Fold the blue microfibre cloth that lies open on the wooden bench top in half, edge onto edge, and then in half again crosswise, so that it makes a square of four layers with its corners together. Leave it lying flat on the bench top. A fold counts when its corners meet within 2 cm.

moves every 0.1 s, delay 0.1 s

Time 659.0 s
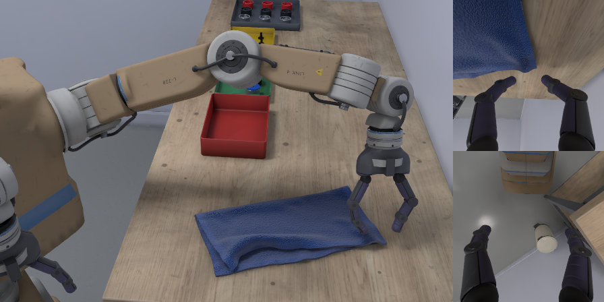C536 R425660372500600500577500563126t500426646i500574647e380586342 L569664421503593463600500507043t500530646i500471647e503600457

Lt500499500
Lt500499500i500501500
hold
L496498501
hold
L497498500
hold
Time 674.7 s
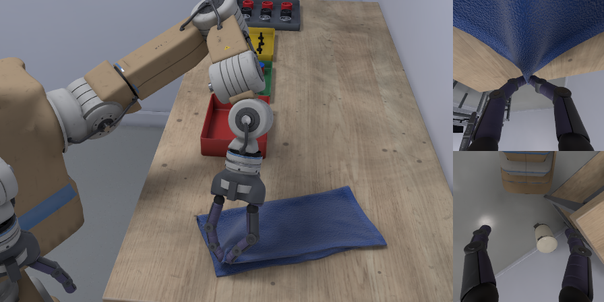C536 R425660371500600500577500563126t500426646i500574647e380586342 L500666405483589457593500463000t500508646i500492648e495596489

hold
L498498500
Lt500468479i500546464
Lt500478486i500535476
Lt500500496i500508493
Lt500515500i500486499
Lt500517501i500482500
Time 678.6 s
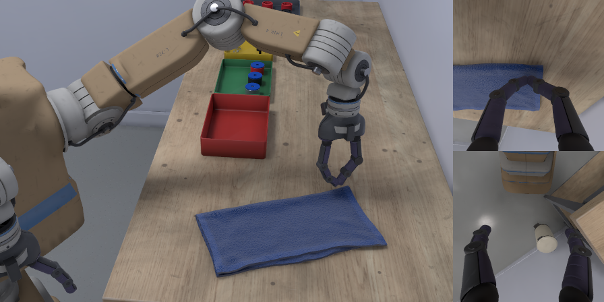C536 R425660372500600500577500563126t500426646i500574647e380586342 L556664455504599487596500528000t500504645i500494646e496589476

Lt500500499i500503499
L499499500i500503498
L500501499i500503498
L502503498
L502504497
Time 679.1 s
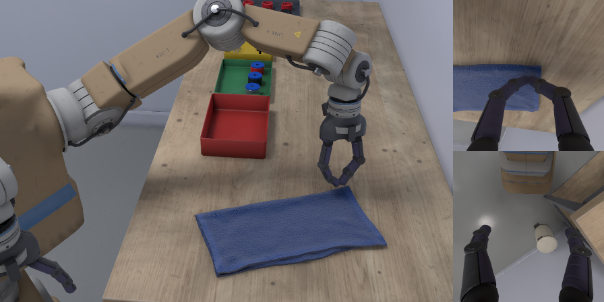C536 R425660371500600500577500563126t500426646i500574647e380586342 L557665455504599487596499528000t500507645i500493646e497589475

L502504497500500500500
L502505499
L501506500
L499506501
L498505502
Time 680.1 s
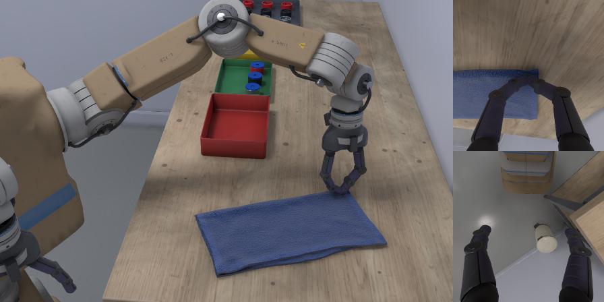C536 R425660372500600500577500563126t500426646i500574647e380586342 L558671456504599487596500528000t500504644i500495645e498592476

hold
hold
L498498500
hold
L497498503
L497499505
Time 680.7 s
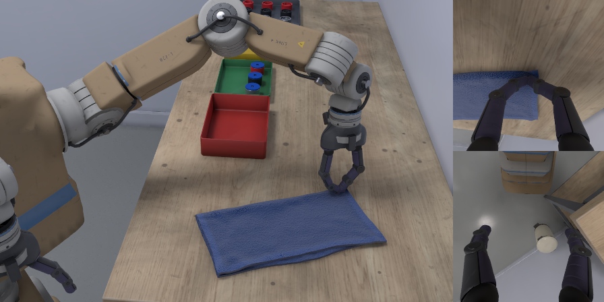C536 R425660371500600500577500563126t500426646i500574647e380586342 L558671457504599487596500528000t500504644i500495645e498592477

L497499506
L497499505
L497498503
hold
hold
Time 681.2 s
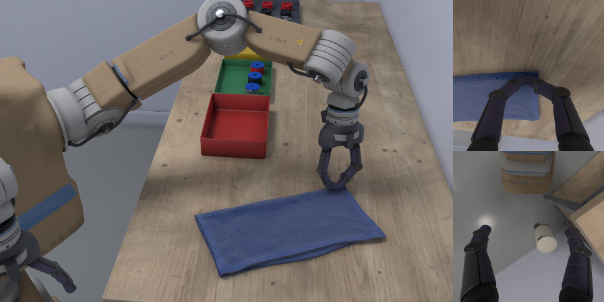C536 R425660372500600500577500563126t500426646i500574647e380586342 L557671459504599487596500528000t500504644i500495645e498592479

L498487501t500472482i500540469
L497475499499499500500t500482489i500529481
L489471493499493500500t500503499i500504496
L480473486500487500500t500519502i500484501
L471478479500485500500t500519502i500481502
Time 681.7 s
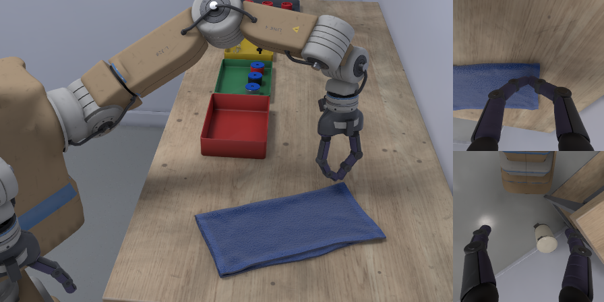C536 R425660371500600500577500563126t500426646i500574647e380586342 L555662457505599486594500535000t500507644i500494644e496588478

L466484474500485501500e487488511
L464489472500485501500i500492501e487487507
L463493472500484501500e491491505
L464497472500483501500
L466499472500483501500
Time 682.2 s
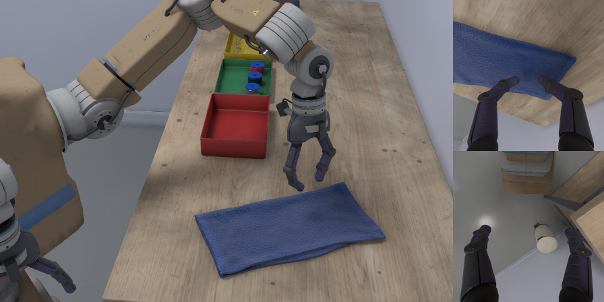C536 R425660371500600500577500563126t500426646i500574647e380586342 L538656443509599489580500560032t500525646i500476647e488582485

L466499472499482501500e498494494
L466499472499482501500
L466500472499482501500
L467501472499483501500
L466501472500483501500
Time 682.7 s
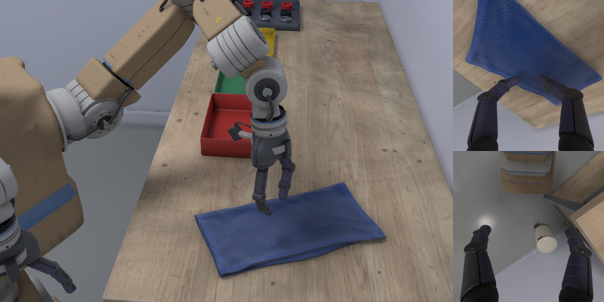C536 R425660371500600500577500563126t500426646i500574647e380586342 L520657428512599492556500583032t500525646i500476647e487579482

L465503473500483501500
L465508473499484501500
L466513474499487501500e506501474
L470515477499490501500e509506475
L477513483499492501500e508506479
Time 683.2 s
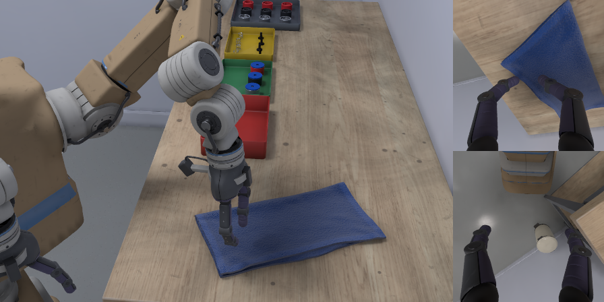C536 R425660371500600500577500563126t500426646i500574647e380586343 L503661413514599496531500595032t500525646i500476647e487575470

L486508491
hold
hold
hold
hold
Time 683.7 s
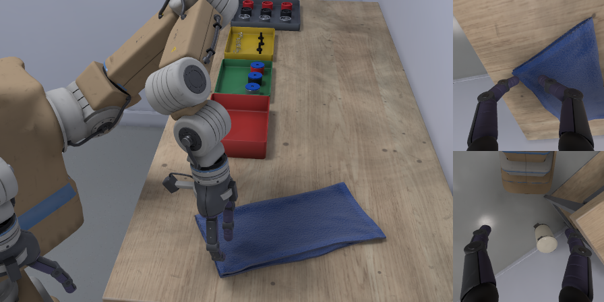C536 R425660372500600500577500563126t500426646i500574647e380586343 L499664410513599496525501597032t500525646i500476647e489576465

L499500500
L499503500
L499504500e506507496
L499504500e506508496
L499504500501500500500e506508496
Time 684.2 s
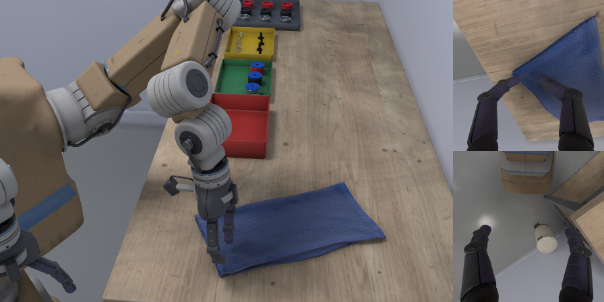C536 R425660371500600500577500563126t500426646i500574647e380586343 L499666410513599496525501597032t500525646i500476647e490578464

L499504500
L499504500
L499504500
L499504500
L499505501
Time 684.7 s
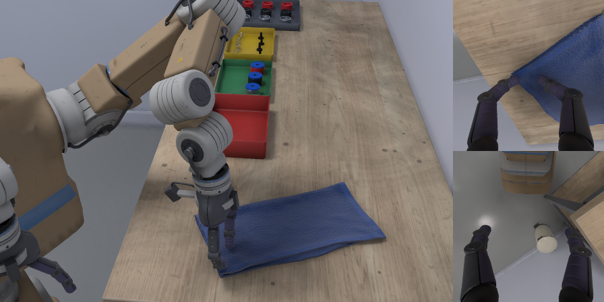C536 R425660372500600500577500563126t500426646i500574647e380586343 L499669410513599497526500597032t500525646i500476647e492580463

L499505501
L499504500
L498504500
L498504500
L499498500
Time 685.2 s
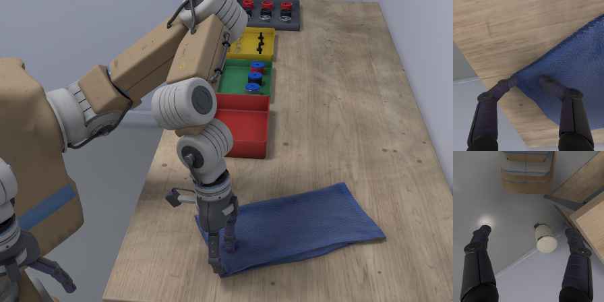C536 R425660371500600500577500563126t500426646i500574647e380586343 L499672410513599497526500597032t500525646i500477646e493581462

hold
Li500499501
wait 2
Li500499500
Lt500495500i500504500
Li500505500
Lt500494500
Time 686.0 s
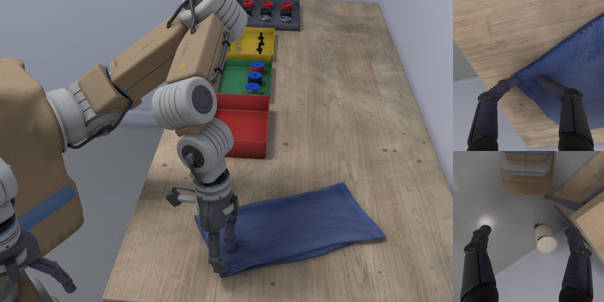C536 R425660371500600500577500563126t500426646i500574647e380586343 L500672410513599497526500597028t500523646i500478647e493581462

L498500500t500494500i500505500
Lt500494500i500505500
L499500501t500494500i500505500
L499500501t500494500i500505500
Lt500494499i500505500
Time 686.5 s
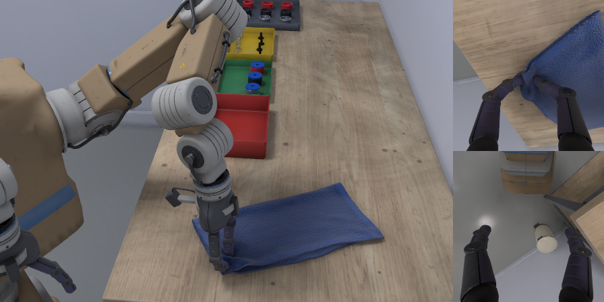C536 R425660371500600500577500563126t500426646i500574647e380586343 L500672410513599497526500597014t500515647i500484647e493581462

Lt500494499i500505500
Lt500494500i500505500
L499501500i500506500
Lt500498499i500502499
L499500500t500486493i500519491
Lt500475486i500535479
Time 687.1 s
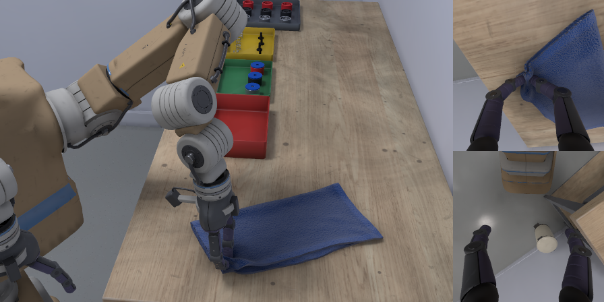C536 R425660372500600500577500563126t500426646i500574647e380586343 L499672410513599496526500597006t500510647i500487647e493581462

Lt500467478i500545467
L498500501
Lt500469479i500544468
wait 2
L501493502501504499500
L503488505503509498500
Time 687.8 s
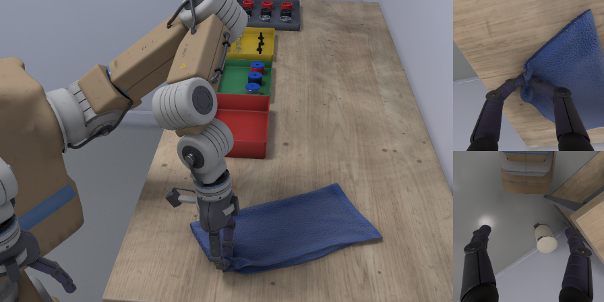C536 R425660371500600500577500563126t500426646i500574647e380586343 L500672410513599497526500597002t500507646i500489646e493581462

L505483508504512497500
L507480510505514497500
L510479511505515497500
L511481512505516496500
L512483513504516496500
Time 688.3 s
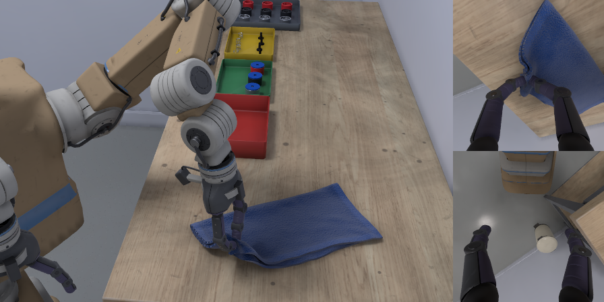C536 R425660372500600500577500563126t500426646i500574647e380586343 L504664414517599500546492588001t500507646i500489646e489577466

L513484514504516495500
L514484514504516495500
L514485515504515495500
L513488513503513496500e492494511
L510490511502510497500
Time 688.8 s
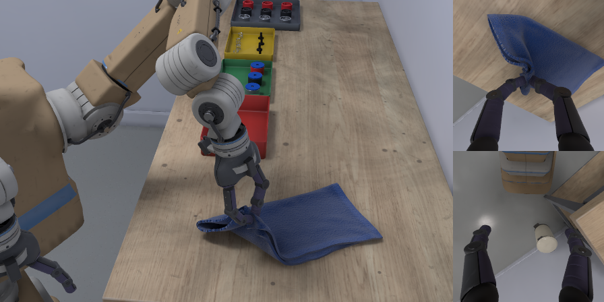C536 R425660372500600500577500563126t500426646i500574647e380586343 L512656421525597501569482570001t500507646i500490646e486575473

L505493506502506498500
L501497502501502499500
hold
hold
hold
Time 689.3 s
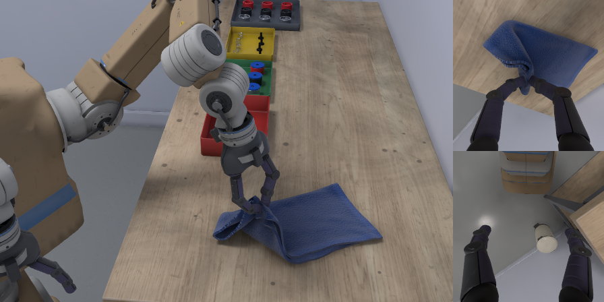C536 R425660371500600500577500563126t500426646i500574647e380586343 L515654424527596500575479563001t500507646i500490646e484574476

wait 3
L504496505501504498500
L511493511501509497500
L516492515501512496500e495500516
L519493518502514495500e493500517
L520495518502516494500
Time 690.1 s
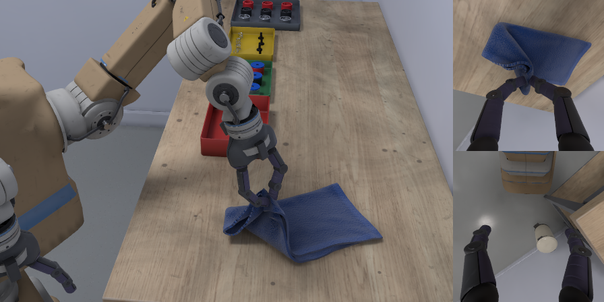C536 R425660372500600500577500563126t500426646i500574647e380586343 L520652428531595498580475555001t500507645i500490646e483574480

L521497517502516494500
L521500515502515494500e500510518
L522503514501516494500e499509517
L521505513501516494500e501512518
L521507512501516494500e504517519
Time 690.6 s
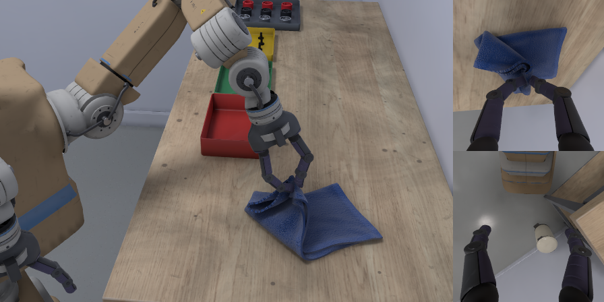C536 R425660371500600500577500563126t500426646i500574647e380586343 L532652437538592490590466528001t500507645i500490646e482579491

L520510511500516494500
L519512511500515494500
L515512509500513494500
L511510506500510495500
L506505503500505497500
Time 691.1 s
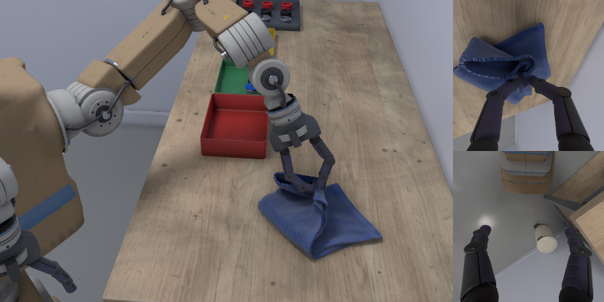C536 R425660372500600500577500563126t500426646i500574647e380586342 L543658442543588479590457503000t500507645i500490646e484590502

hold
hold
hold
L498498500
hold
hold
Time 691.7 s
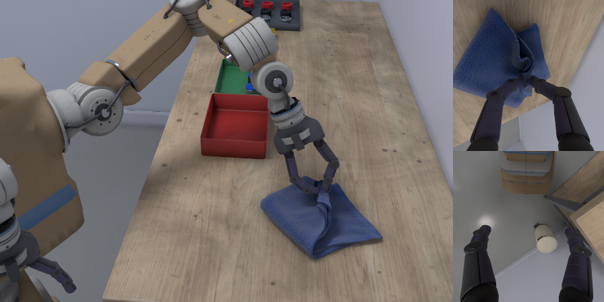C536 R425660371500600500577500563126t500426646i500574647e380586342 L545660443544587477589455499000t500507645i500490646e484593503

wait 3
L502498497500501500500
L506499494
L510499491500502499500
L512499490
L513499490500502499500
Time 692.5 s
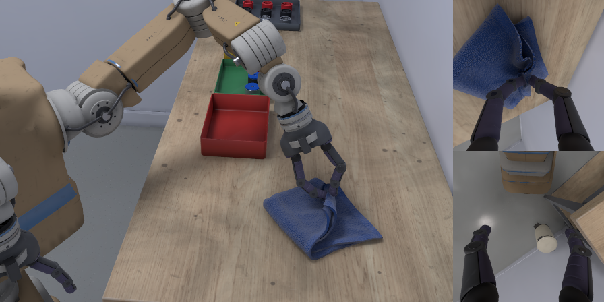C536 R425660371500600500577500563126t500426646i500574647e380586342 L549660440544587476589455497000t500507645i500490646e486592501

L514499490500502499500
L514500490500503498500
L513501492500503498500
L512504496499505498500
L508506502499507497500
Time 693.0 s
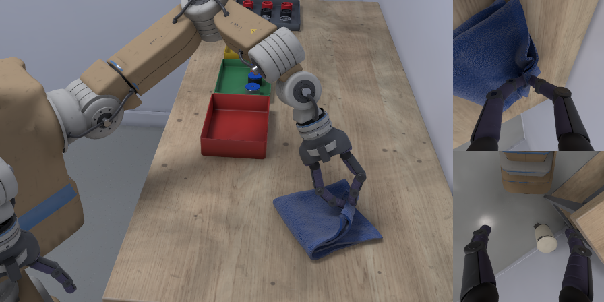C536 R425660371500600500577500563126t500426646i500574647e380586342 L557661435544586475588453493000t500507645i500490646e490591494

L501506509500507496500
L493504513500506496500
L490502513499505498500
L491501510500503499500
L495501505500502499500
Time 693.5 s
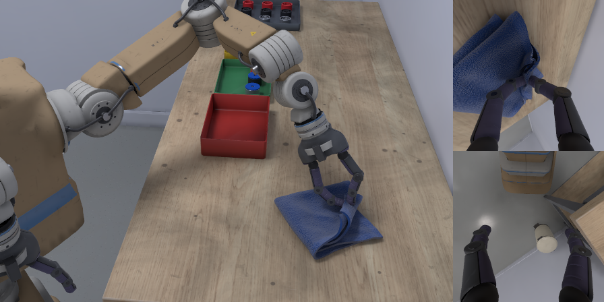C536 R425660372500600500577500563126t500426646i500574647e380586342 L557665440545584468584449484000t500507645i500490646e489598501

hold
L498499501500500500500
L498498501
hold
L498497500
L494491499500498501500
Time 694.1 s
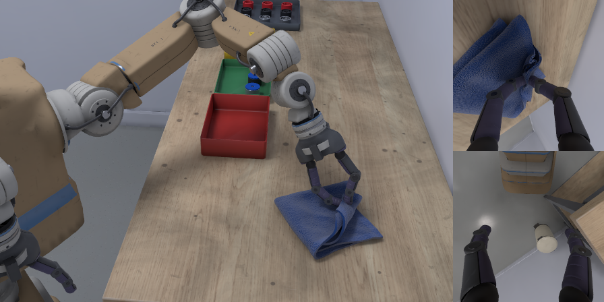C536 R425660371500600500577500563126t500426646i500574647e380586342 L556665440545584468584449483000t500507645i500490646e488599503

L489484497501495502500
L483478495501492503500
L480474494500490504500
L478474493500490504500
L476476492501489505500
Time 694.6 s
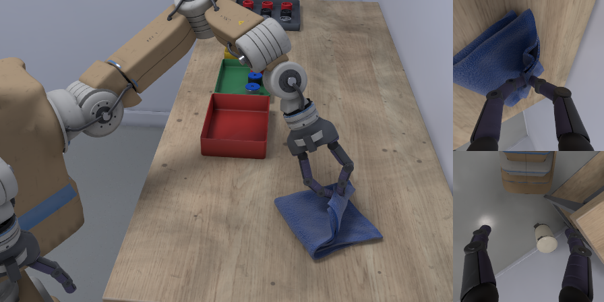C536 R425660371500600500577500563126t500426646i500574647e380586342 L550657439545586474587452492000t500507645i500490646e486592500

L474482491501487506500
L472487489500485506500
L472491489499484506500
L474493490498484507500
L473494489498483507500
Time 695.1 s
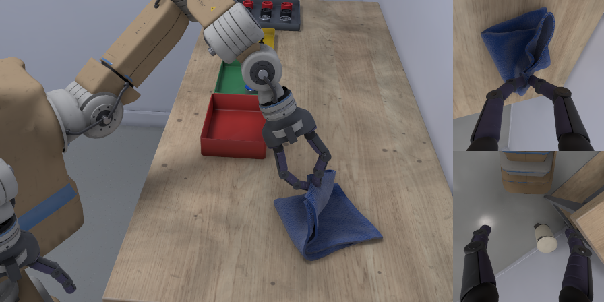C536 R425660371500600500577500563126t500426646i500574647e380586343 L537649434541590485591461515000t500507645i500490646e482579492

L473496489498483507500
L476497490498486506500t500470480
L480497492498489505500
L489498496499494503500
hold
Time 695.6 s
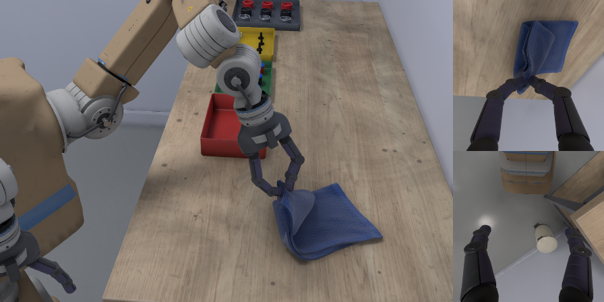C536 R425660371500600500577500563126t500426646i500574647e380586343 L525648428535593492587471540000t500507645i500490646e480573484

L498499500
hold
hold
L492499497499496501500
L485501494498491503500
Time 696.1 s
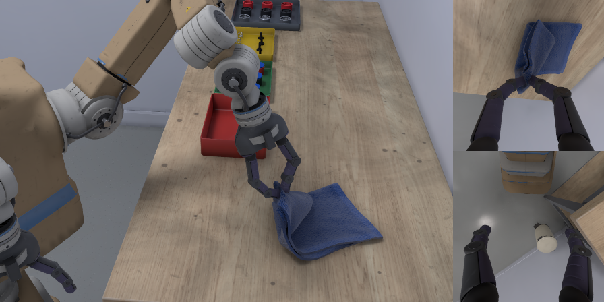C536 R425660372500600500577500563126t500426646i500574647e380586343 L523648428534594493586473542000t500507645i500490646e480573483

L480505490497487504500
L477507487496485504500
L476509485496484504500
L477510484496484505500e509502483
L478512483495484505500e514508484
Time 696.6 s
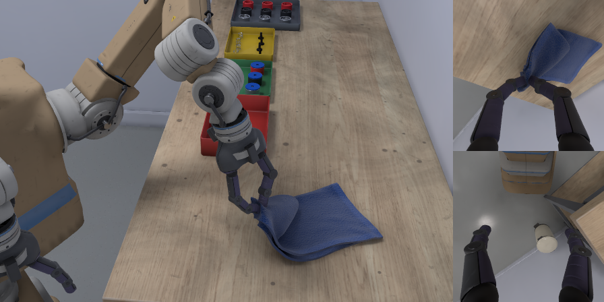C536 R425660371500600500577500563126t500426646i500574647e380586343 L513652421529596495574481564000t500506645i500490646e480571477

L480513483495484505500e512507484
L483512485495487505500e508505486
L487508488496490503500e508506489
L492504493498494502500e507506493
L497501498499498501500
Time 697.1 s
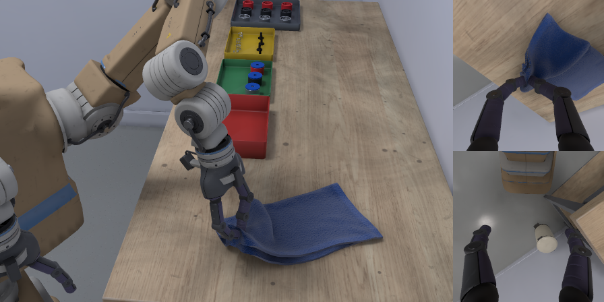C536 R425660371500600500577500563126t500426646i500574647e380586343 L504659413523597494558491581000t500506645i500490646e485574470

hold
L498498501
hold
hold
hold
L504496508501503499500
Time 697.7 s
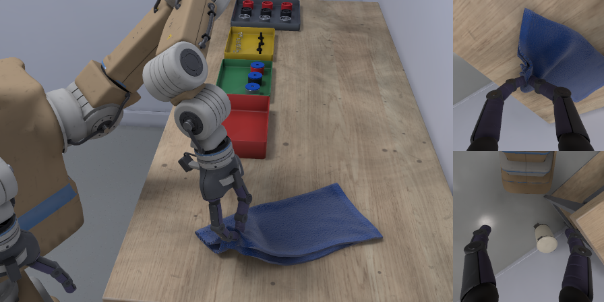C536 R425660371500600500577500563126t500426646i500574647e380586343 L504659413523597494557492582000t500506645i500490646e486574469

L510494516503506498500
L515490521504510496500
L519487523504514495500
L520486522504516495500
L520487520505516495500e492497515
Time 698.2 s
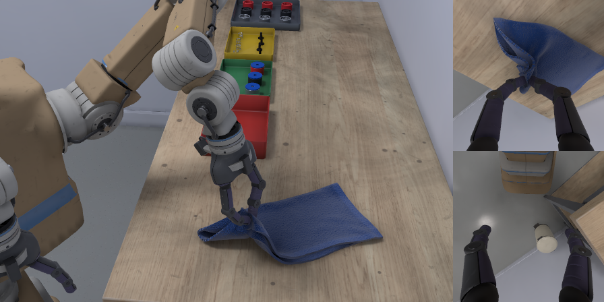C536 R425660372500600500577500563126t500426646i500574647e380586343 L511656421526596495568485572000t500506645i500490646e485576477

L521488519505516494500e492498515
L521490518504516494500e496503517
L521494519503517495500e496505517
L521496518503517494500e495503517
L521499517503517494500e498508516
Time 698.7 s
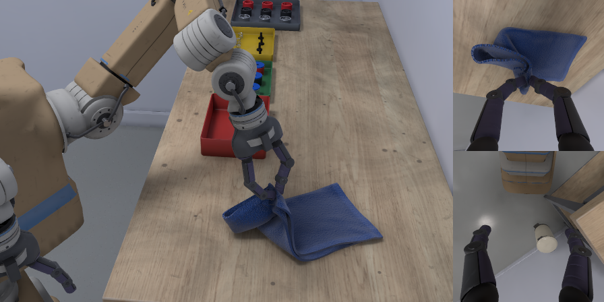C536 R425660371500600500577500563126t500426646i500574647e380586343 L523651432532594492585475547000t500506645i500490646e482577487

L521502515503516494500
L521505514502516493500
L520507513502517493500
L519510512501516493500
L518513512501515492500
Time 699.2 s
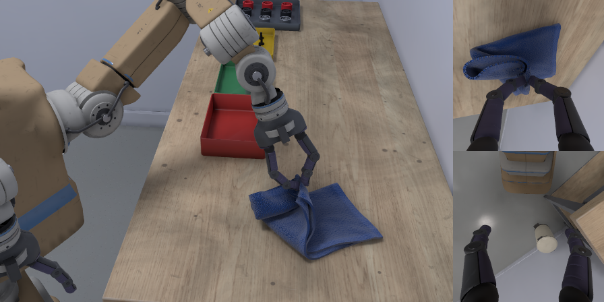C536 R425660372500600500577500563126t500426646i500574647e380586343 L535653440539591485592464518000t500506645i500490646e482584497

L515513509501514493500
L510510506501511494500
L505505504
hold
hold
